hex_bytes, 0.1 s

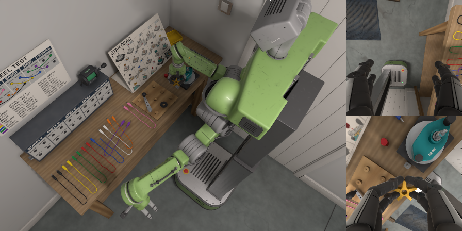R 72 1196 870, 0 100 1, 100 0 1, 2, tips 19 -8 145, 18 10 145, -18 17 146, -18 -18 146. L -95 1119 165, 0 100 1, -79 -1 62, 126, tips 18 74 147, 18 -74 147, -18 -74 147, -18 74 147. Base. Camera 1309, 4 88 47, 100 -4 0

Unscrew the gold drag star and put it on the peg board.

7727B18707F87FB82DFFF80080D7FA8007EC7F98007ED7F980080D7FA800800800800800800000800800800800800800800800800800800800800800800
